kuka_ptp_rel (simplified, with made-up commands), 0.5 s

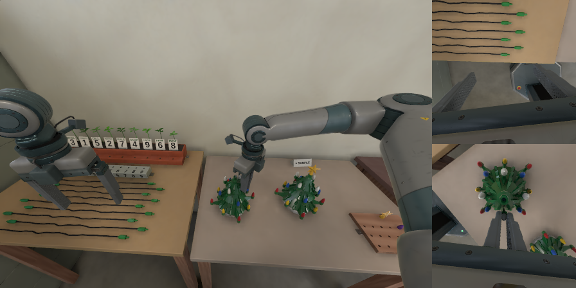R joints 104 41 -105 124 96 -79 41, 493 -170 905, 0 0 -100, 66 -76 0, 12. L joints 137 59 -123 134 112 -82 66, 416 301 1014, 0 0 -100, 0 -100 0, 128. Torso joints 630. Base. Camera 142 -10 1372, 81 -10 -58, -12 -99 0

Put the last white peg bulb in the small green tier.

R: PTP_REL {A1 -0.15, A2 -0.09, A3 -0.04, A4 -0.07, A5 -0.13, A6 0.05, A7 0.04}
R: GRIP(10.6)
